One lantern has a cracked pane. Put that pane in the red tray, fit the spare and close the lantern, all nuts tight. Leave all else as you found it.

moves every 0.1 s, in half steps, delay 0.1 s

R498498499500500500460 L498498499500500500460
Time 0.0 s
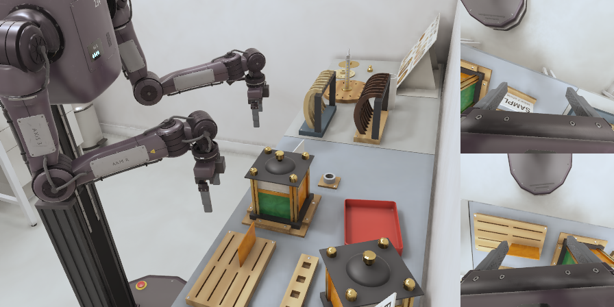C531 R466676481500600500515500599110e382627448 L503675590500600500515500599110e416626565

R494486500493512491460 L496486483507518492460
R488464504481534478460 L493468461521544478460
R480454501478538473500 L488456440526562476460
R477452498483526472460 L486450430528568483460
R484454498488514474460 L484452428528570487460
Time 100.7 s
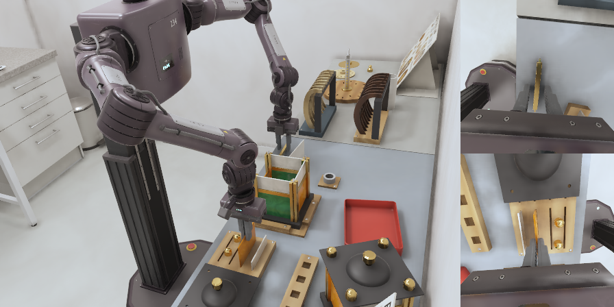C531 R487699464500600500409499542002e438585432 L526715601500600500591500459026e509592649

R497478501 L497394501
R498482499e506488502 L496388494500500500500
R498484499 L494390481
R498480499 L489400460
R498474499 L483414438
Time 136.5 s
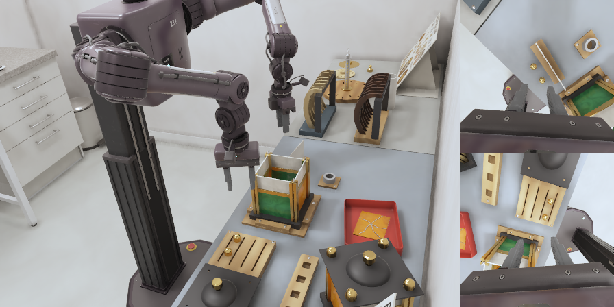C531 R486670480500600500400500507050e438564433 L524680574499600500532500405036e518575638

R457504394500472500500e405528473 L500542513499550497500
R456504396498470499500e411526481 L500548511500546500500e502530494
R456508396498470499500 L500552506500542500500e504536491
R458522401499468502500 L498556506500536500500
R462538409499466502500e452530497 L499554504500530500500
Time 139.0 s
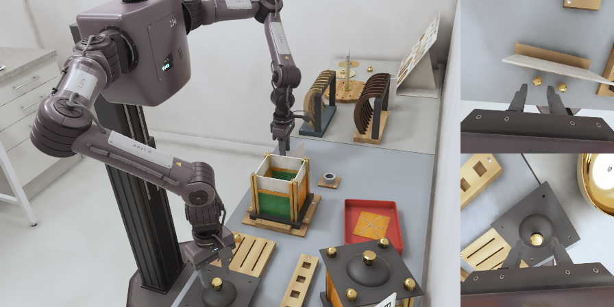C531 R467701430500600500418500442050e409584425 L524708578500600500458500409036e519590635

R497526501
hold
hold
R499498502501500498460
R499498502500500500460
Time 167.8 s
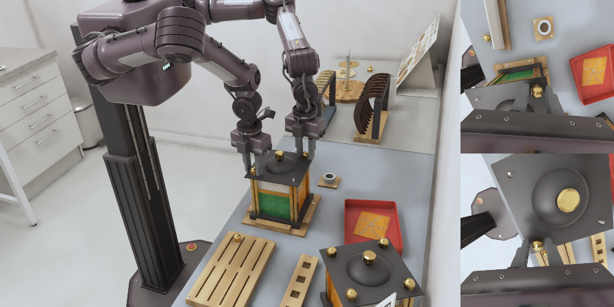C531 R495675506500600500577500436029e465556458 L536676521500600500577500437029e525579589

R497500501500384500500e502504501 L497498501500384500500e500502496
R497498501500386500500e501500503 L497498501500384500500e498500495
R497498501500386500500 L497498501500386500500e500506494
R497500501500392500481 L497498501499394502481e500500496
R498498499500432500500 L499498504499432502500
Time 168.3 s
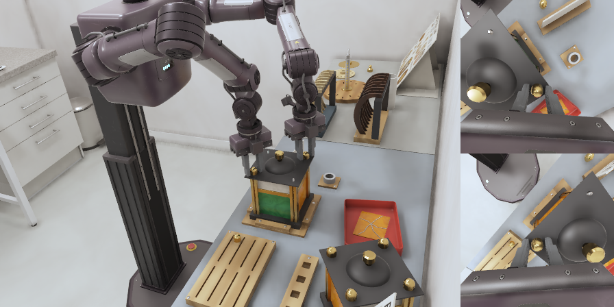C531 R495676506500600500587500550029e466555460 L535676521500600500586500551029e525579589

R497498501500478500500
L497500501
L499500502501500498500
hold
R497500501500508500500 L499500502501508498500
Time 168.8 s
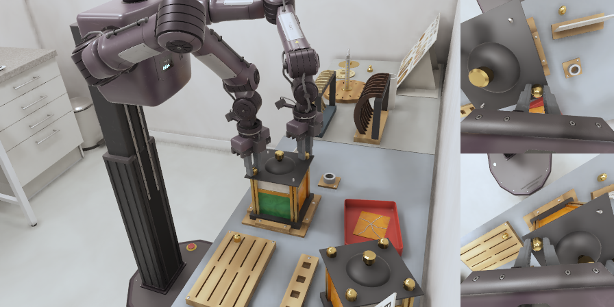C531 R495676506500600500575500566021e466552462 L535676521500600500575500567021e525579589

R497500501500550500500 L499500502501550498500e498482489
R497500501500594500500 L499500502501594498500
R497500501500612500500 L499500502501612498500
R497500501500616500500 L499500502500616500500e494470483
R497500501500616500500 L499500502500616500500
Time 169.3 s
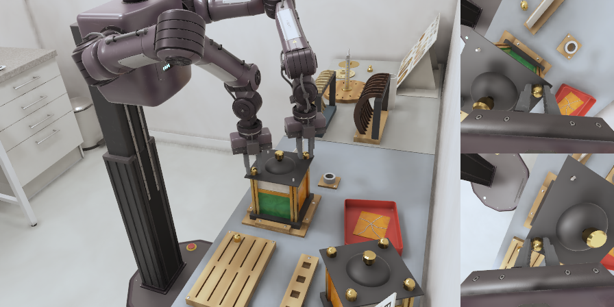C531 R495676506500600500600500501021e465558458 L535676521500600500600500501021e525574587

R497500501500616500500 L499500502501616498500
R497500501500616500500 L499500502499616497500e489470477
R497500501501616498500 L497500501498614499500
R497500501501616498500e495528485 L497500501501614498500e492484486
R497500501500614500500 L497500501501616498500e497500490
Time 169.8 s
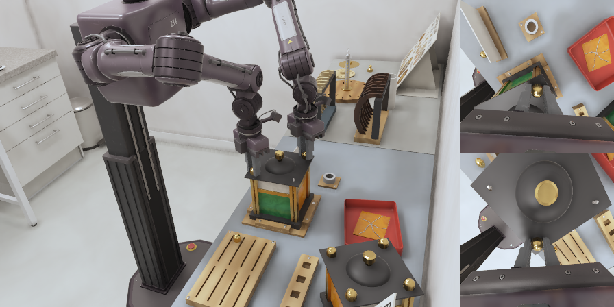C531 R495676506500600500544500410021e463567452 L536676521500600500545500411021e523565583

R497500503502614501500 L497500501500616500500
R497500503502616501500 L497500503500616500500e498498495
R497500503502616501500 L497500503500616500500e502506501
R497500503500616500500 L497500503500616500500e502506501
R497500503500616500500 L497500503500616500500e501506498
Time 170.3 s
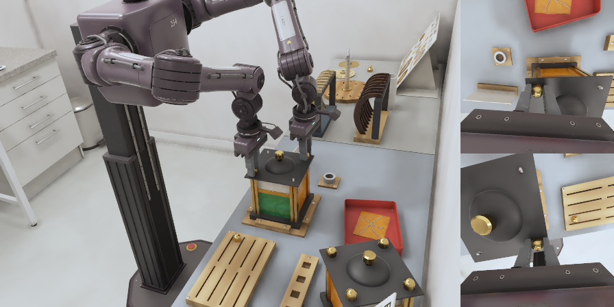C531 R495676505500600500439500421021e461575449 L536676521500600500439500421021e522563582

R497500503502616501500 L499500504500616500500e500504496
R499500504502616501500e499512497 L499500504500616500500e500504496
R499500504500616500500e503500503 L499500504500616500500e500504496
R499500504500616500500e502504501 L499500504500614500500e500506496
R499500504500616500500e501498503 L499500504500616500500e500506496
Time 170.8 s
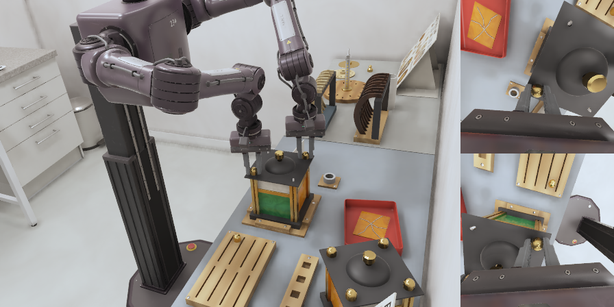C531 R495676505500600500402500521021e461579447 L535676521500600500402500520021e522563582

R499500502500616500500 L499500504500616500500e500504496
R499500504502616501500e502502501 L499500504500616500500
R499500502502616501500e502498501 L499500504500616500500
R499500502500606500510 L499500504501606498510
R499500502500566500508 L500500504501566498508
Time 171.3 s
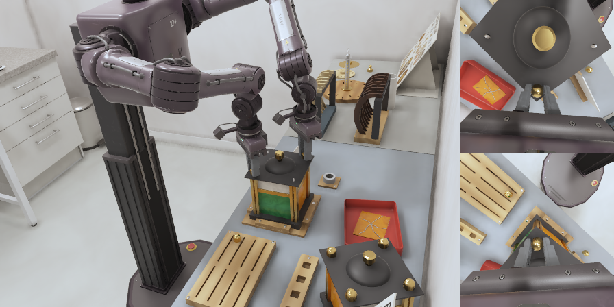C531 R495676505500600500475500597021e461579448 L535676521500600500475500597021e521560580

hold
hold
L498498499500500500500
R497500501500500500500
R497498501
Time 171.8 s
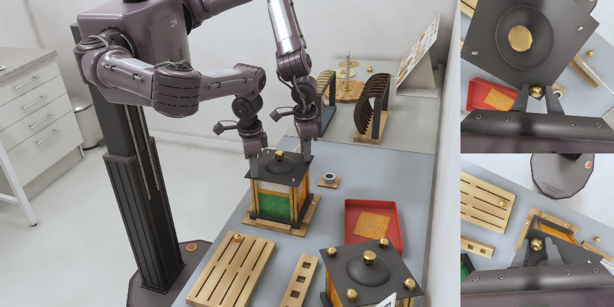C531 R495676506500600500494500600029e460581447 L536676521500600500494500600029e519558578

hold
hold
hold
R499498502500450500500e506486502 L499498502500450500500
R497498501500400500500 L499498502500400500500
R497500501500386500500e506474507 L499500502500386500500e523552530
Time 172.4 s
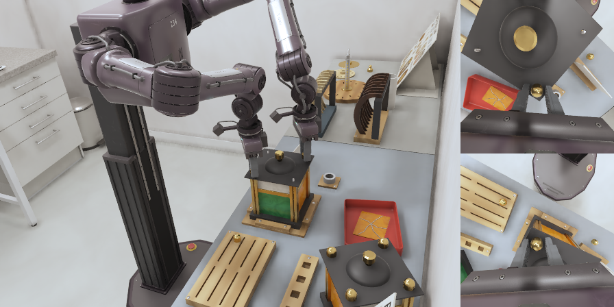C531 R495676506500600500479500598029e461579448 L535676521500600500478500598029e520559579

R499500502500386500500 L497498501500386500500
R499498502500384500500 L499500504500384500500
R497498501500384500500e508472512 L497500501500384500500
R496498500501384498500 L497498501500384500500
R497498501501384498500 L497498501501384498500e504530506
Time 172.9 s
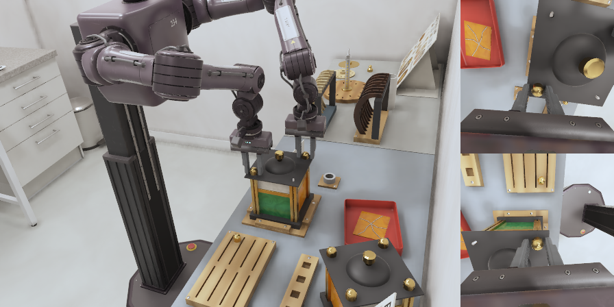C531 R495676506500600500406500535029e462572450 L536676521499600500406499534029e524570586

R497500501498384499500 L497500501501384498500
R499498502498384499500e510472519 L497498501500386500500
R499498502500384500500 L499498502500384500500e503528503
R498498499500384500500 L499498502500384500500e503516499
R496498500500384500500 L497500501500384500500e500502496
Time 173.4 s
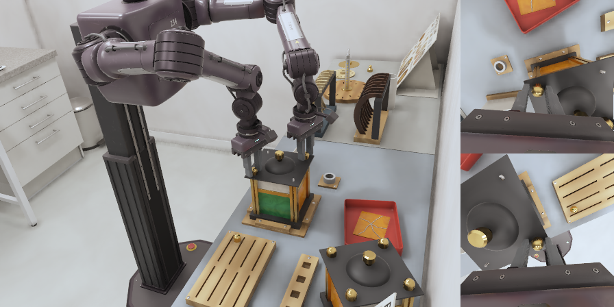C531 R496676506500600500436500423029e464564454 L536676521500600500437500422029e525578589

R497500501500384500500 L496498500500384500500e500502496
R497500501500386500500 L497498501500386500500e500500496
R498498499500386500500e504486512 L499500502500386500500e500502496
R498498499500384500500e500494504 L497498501500384500500e498504493
R498498499501384498500e499498502 L497498501500384500500e500502494
